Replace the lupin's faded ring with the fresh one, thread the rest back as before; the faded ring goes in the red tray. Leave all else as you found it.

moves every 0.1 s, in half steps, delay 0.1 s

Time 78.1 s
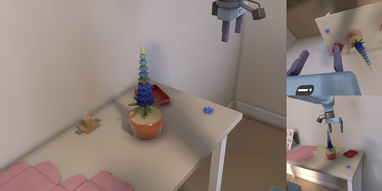C531 R552587460500600500435500424072e568519381

hold
R496500502499506499500
R486498503493518496500
R473496508487530493500
R463496512483542492500
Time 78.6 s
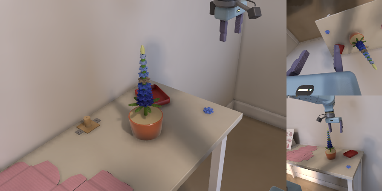C531 R550586460502600496428499431072e566519383

R458494512481548490500
R455494512480550489500
R455494512480552489500
R458494512480550489500
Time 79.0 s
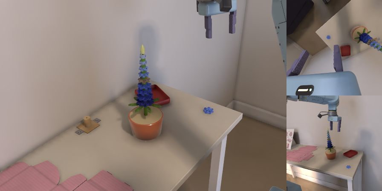C531 R541585463506598480408498462072e558525392

R455494512479550493500
R451494511477550500500
R452494512477550503500
R452492512477550503500
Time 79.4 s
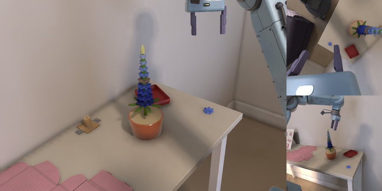C531 R531584466498593464400498500072e551532403

R451494514477550506500
R451492514477550506500
R451492514479548508500
R449492515479548510500
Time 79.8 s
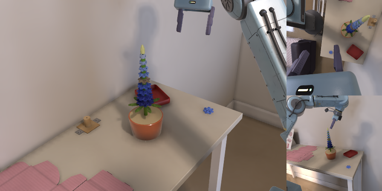C531 R520582469479586453407499538072e548539412

R451492517482550513500
R449492518485550516500
R451490517485548519500e463512492
R452490518483548517500e459512488
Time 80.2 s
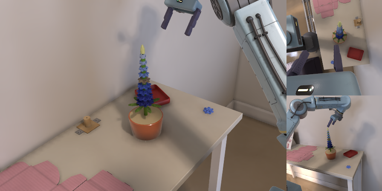C531 R509580472453576455429498570072e544543414

R456494516486544514500e463510487
R465494513490536513500
R473494510493526510500
R483498509494516506500
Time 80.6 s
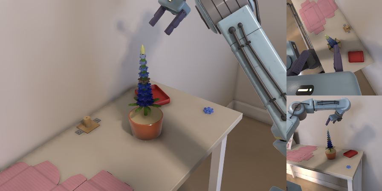C531 R500579476434566466453499588072e536546412

R493498504497508503500
hold
hold
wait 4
R500522486500500500460
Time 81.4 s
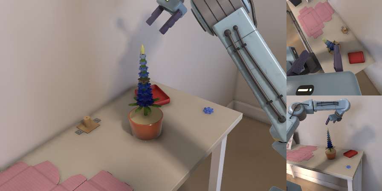C531 R498578477431564468458500591072e534546411

R499546475500500500460
R498556468500500500460
R501556467500500500466
R501544473
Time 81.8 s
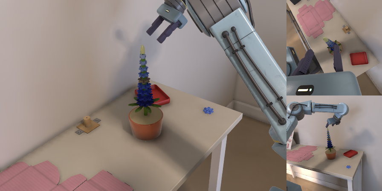C531 R498586472430564468458500591051e531545407

R501528484
R500514494
hold
R500500500
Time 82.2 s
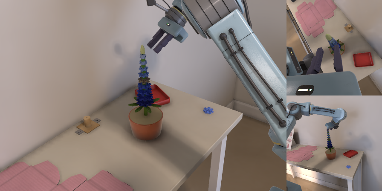C531 R498593468430564468458500591029e528545404

hold
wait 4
R481498490e484504490
R464494482e474504481
R463496478e478502479
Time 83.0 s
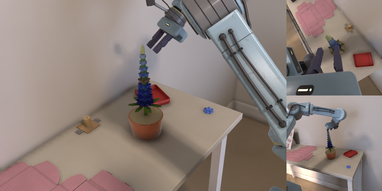C531 R497593467430564468458500591029e527545403

R476498485
R487500493
R494500497
hold
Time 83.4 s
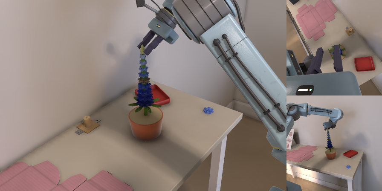C531 R491592464431565468458500591029e524545399

hold
R500500500500500500479
hold
hold
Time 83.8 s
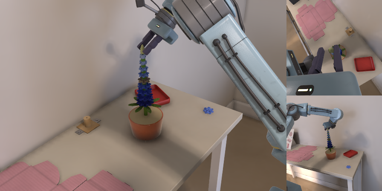C531 R491592464431565468458500591022e524545399

hold
hold
hold
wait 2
R501474501
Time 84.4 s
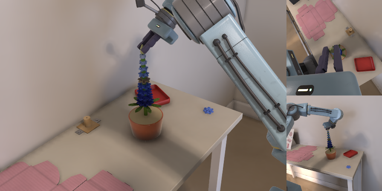C531 R491592464431565468458500591014e524545399

R501454501
R510464504
R517490508
R526500511
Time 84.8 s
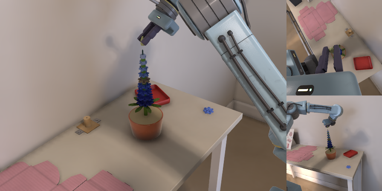C531 R492586464431565468458500591014e526543399

R530502512
R521504509
R510502504
hold
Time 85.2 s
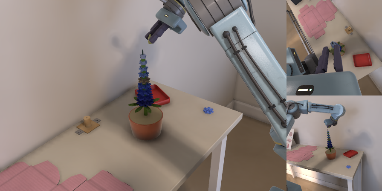C531 R497586467430564468458500591014e529542402

R501500501
hold
hold
hold
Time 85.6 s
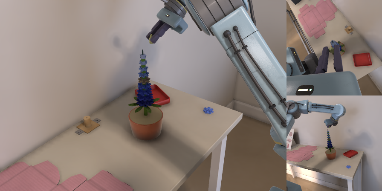C531 R498586467431564468458500591014e530542402

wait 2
R513514504
R526530505
R527552492
R521572473e481506490
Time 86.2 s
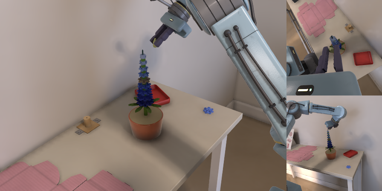C531 R501591467430564468458500591014e530543403

R515586459e473510485
R513590454e474510486
R513590452e474514492
R513592452e473518496
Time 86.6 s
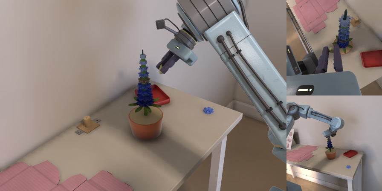C531 R505610458430564468458500591014e526544401

R513594452e473524502
R515590453e475528506
R513592452e473532510
R513592452500500500500e472536515
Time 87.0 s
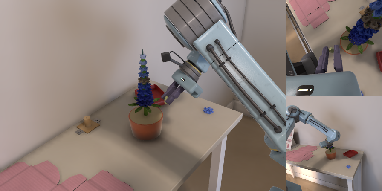C531 R508630447430564468458500591014e520549400

R512592453e472542518
R513592454e474548522
R512586462e476552525
R508584472e477556527
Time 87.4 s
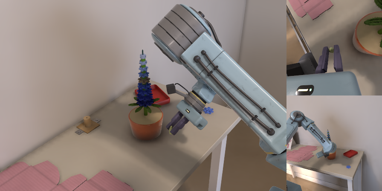C531 R511650437430564468458500591014e514558404

R504570484e482552527
R501552496e488544521
R500536500e492532514
R500524500e496520510
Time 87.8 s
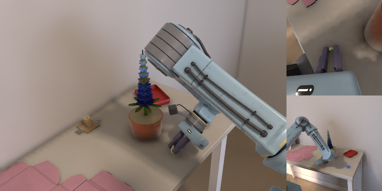C531 R512664434430564468458500591014e510569410

R501510501e497510506
hold
hold
hold
R500510500501500499510
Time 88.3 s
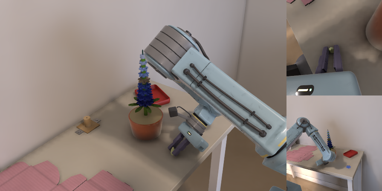C531 R512665434430564468459500591014e509571411

R500510500501500499508
R500506500
hold
hold
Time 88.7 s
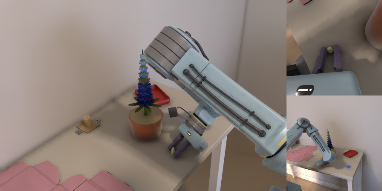C531 R512666435430564469459500591021e509572412

hold
R501484499500498497514
R500460503
R493432516
R491414527
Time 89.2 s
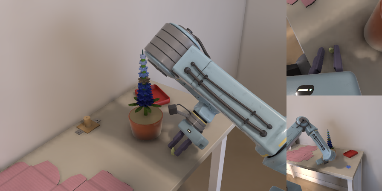C531 R512663434430564468459500591026e510568410

R489408537e523446473
R487412546e522456480
R485414547e525462485
R487412548e525464488
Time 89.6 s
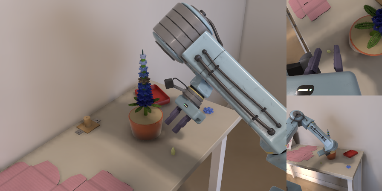C531 R510645441431565468458500591035e515556404

R488412547e525468491
R485412547e527472495
R483414547e524478498
R481414548e523484502
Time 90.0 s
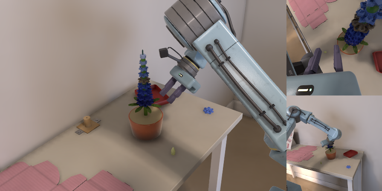C531 R506623453431565468458500591035e521549402

R478418546e519490507
R477424544
R478438537
R482450530
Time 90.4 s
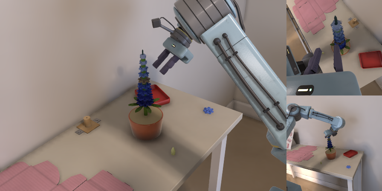C531 R501605464431565468458500591035e525546403

R486466520
R492480511
R496492504
R500498503
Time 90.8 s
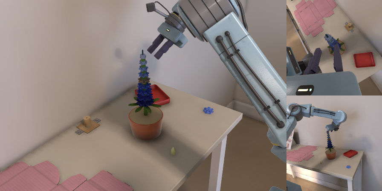C531 R498597468431565468458500591035e527546405

hold
hold
R480500489
R463500478
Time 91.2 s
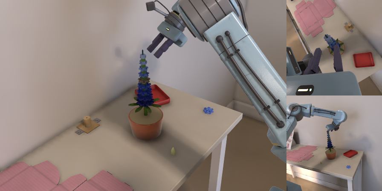C531 R498597469430564468458500591035e527547405

R463502478
R476502485
R489500492
R496500496
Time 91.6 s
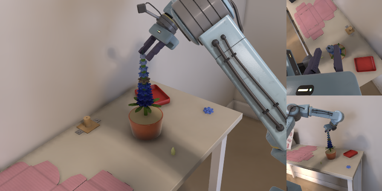C531 R491597465430564468458500591035e523547401

hold
hold
R500500500500500500482
hold
